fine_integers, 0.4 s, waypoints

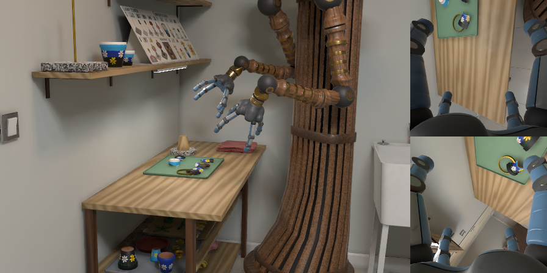R 432 -261 1156, 70 0 -71, -14 98 -13, 195, tips 0 -110 179, 109 0 179, 0 109 179, -109 0 179. L 476 145 1072, 14 -60 -79, -99 -5 -13, 195, tips 0 110 179, 110 0 179, 0 -110 179, -110 0 179. Base. Camera 1561 2065 1459, -43 -89 -18, -90 43 1
43168,-26086,115574,-2248,23511,-907,19540,0,-10964,17891,10947,2,17895,0,10949,17894,-10946,2,17896,47555,14498,107211,19057,-18911,7790,19540,0,10977,17882,10986,1,17877,1,-10987,17877,-10984,1,17878,0,0,0

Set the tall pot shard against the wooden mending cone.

43189,-26027,114036,-2252,23511,-915,19540,0,-10955,17894,10935,2,17900,0,10935,17900,-10935,2,17900,47573,14541,105697,19052,-18912,7799,19540,0,10979,17881,10987,1,17877,1,-10987,17877,-10987,1,17877,13,-84,35
